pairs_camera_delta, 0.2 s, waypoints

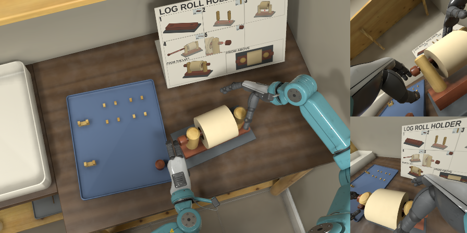R 175 -21 1306, -57 66 49, -34 -73 59, 96, tips 8 -24 117, 23 123 116, 4 126 121. L 5 110 1312, -10 -44 89, 28 85 45, 46, tips 16 -16 124, 21 -77 126, 4 -77 125. Base. Camera 1370, 0 -34 -94

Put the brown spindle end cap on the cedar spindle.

R: position x=+6 y=-7 z=-5 thumb thumb_x=-1 thumb_y=-1 thumb_z=+0 index index_x=+0 index_y=+0 index_z=+0 middle middle_x=+0 middle_y=+0 middle_z=+0 | L: position x=+0 y=+0 z=+0 grip=+1 thumb thumb_x=+0 thumb_y=+1 thumb_z=+1 index index_x=+0 index_y=+0 index_z=+0 middle middle_x=+0 middle_y=+0 middle_z=+0 | base forward=+0 left=+0 turn_left=+0.0
